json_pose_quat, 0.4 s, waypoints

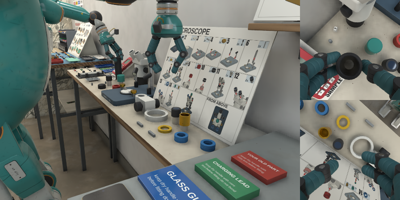R 420 -306 174, -1 -1 -100, -64 77 0, 34, tips 0 -26 145, 12 25 147, -12 25 147. L 498 278 118, 31 -41 -86, -80 -60 0, 27, tips 0 22 145, 12 -21 146, -12 -23 146. Base. Camera 34 -898 305, 46 83 -31, 87 -49 0
{"right": {"position": [0.420, -0.306, 0.174], "rotation": [0.004, 0.342, -0.940, 0.001], "gripper": 0.034, "thumb": [0.000, -0.026, 0.145], "index": [0.012, 0.025, 0.147], "middle": [-0.012, 0.025, 0.147]}, "left": {"position": [0.498, 0.278, 0.118], "rotation": [0.120, 0.863, -0.430, 0.238], "gripper": 0.027, "thumb": [0.000, 0.022, 0.145], "index": [0.012, -0.021, 0.146], "middle": [-0.012, -0.023, 0.146]}, "base": [0.000, 0.000, 0.000]}

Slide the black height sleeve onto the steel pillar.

{"left": {"position": [0.499, 0.279, 0.151], "gripper": 0.012, "thumb": [0.000, -0.001, 0.135], "index": [0.012, -0.004, 0.140], "middle": [-0.012, -0.002, 0.139]}}
